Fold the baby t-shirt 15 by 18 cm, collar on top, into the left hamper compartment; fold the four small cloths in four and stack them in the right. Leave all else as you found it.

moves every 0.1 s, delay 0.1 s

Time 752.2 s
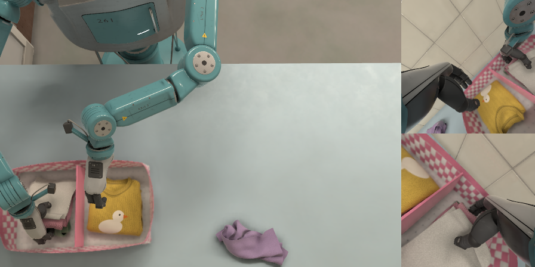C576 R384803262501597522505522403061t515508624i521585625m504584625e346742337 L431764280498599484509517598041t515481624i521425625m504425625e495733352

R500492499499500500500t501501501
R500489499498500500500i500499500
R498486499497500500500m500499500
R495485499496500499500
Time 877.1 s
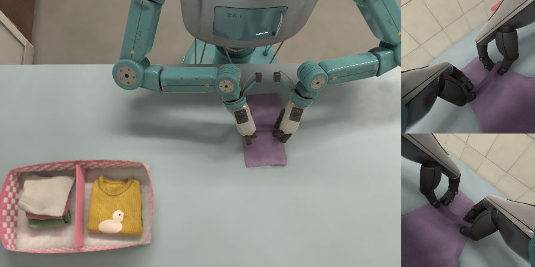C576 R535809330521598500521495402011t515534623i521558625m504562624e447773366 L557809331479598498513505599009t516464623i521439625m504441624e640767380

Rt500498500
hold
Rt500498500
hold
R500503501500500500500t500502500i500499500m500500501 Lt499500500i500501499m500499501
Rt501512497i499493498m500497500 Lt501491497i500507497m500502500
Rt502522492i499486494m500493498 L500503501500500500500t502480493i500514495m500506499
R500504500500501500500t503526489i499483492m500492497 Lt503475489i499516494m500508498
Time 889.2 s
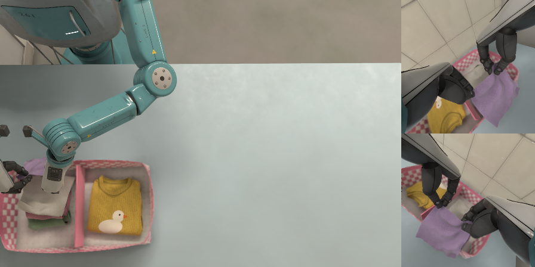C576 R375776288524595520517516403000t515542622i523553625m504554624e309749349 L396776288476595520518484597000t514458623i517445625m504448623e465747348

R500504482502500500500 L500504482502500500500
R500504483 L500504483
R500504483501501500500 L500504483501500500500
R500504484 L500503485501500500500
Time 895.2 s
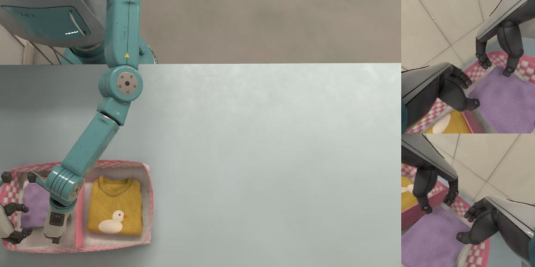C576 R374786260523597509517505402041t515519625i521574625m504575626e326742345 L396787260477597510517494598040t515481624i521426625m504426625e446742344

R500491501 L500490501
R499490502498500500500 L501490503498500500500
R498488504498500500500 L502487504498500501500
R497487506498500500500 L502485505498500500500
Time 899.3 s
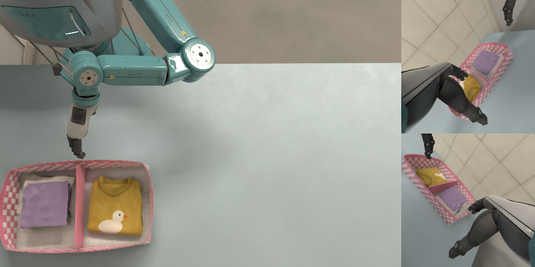C576 R353762317503600499526498403096t515488623i521605624m504606625e282746361 L419761317496600499525502597096t515512623i521394624m504394625e492743360

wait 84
B500501500
B498508500
B495522501
B492537502
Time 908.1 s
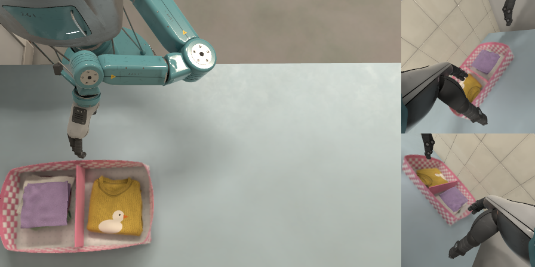C576 R354762318503600499525498403096t515488623i521605624m504606625e283746362 L421761318497600499526502597096t515512623i521394624m504394625e493743361

B490547502
B489552502
B490551501
B491546501
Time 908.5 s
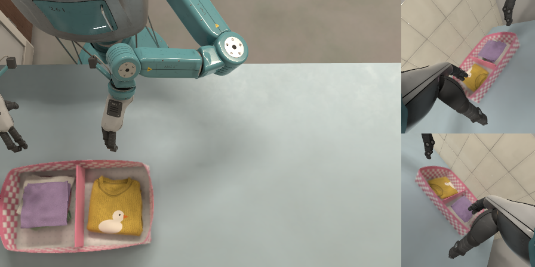C576 R377762322503600499526498403096t515488623i521605624m504606625e303746365 L444761323496600499525502597096t515512623i521394624m504394625e513743365

B493535501
B495521501
hold
hold
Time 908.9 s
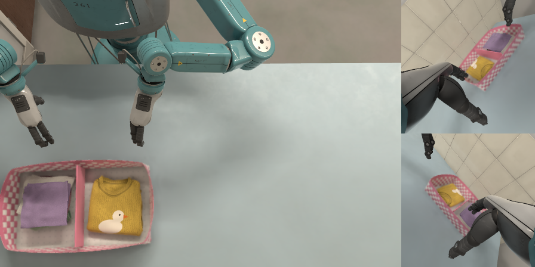C576 R391761325503600499526498404096t515488623i521605624m504606625e320746368 L458761326496600499525502597096t515512623i521394624m504394625e530743369

hold
hold
hold
hold
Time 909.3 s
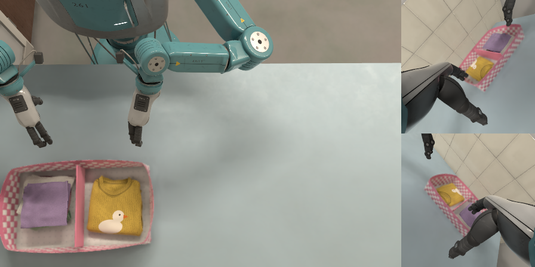C576 R390761325503600499526498404096t515488623i521605624m504606625e319746368 L457761325496600499525502597096t515512623i521394624m504394625e529743369

hold
hold
hold
hold
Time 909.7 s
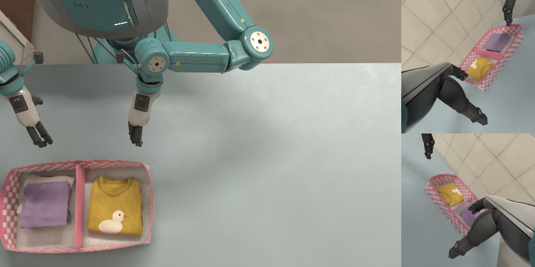C576 R390762325503600499526498404096t515488623i521605624m504606625e319746368 L457761325496600499525502597096t515512623i521394624m504394625e529743369

hold
hold
hold
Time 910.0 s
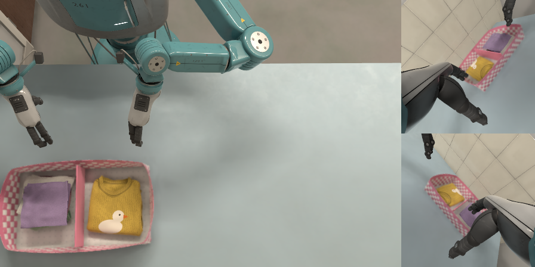C576 R390762325503600499526498404096t515488623i521605624m504606625e319746368 L457761325496600499525502597096t515512623i521394624m504394625e529743369

hold
hold
hold
hold
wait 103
done
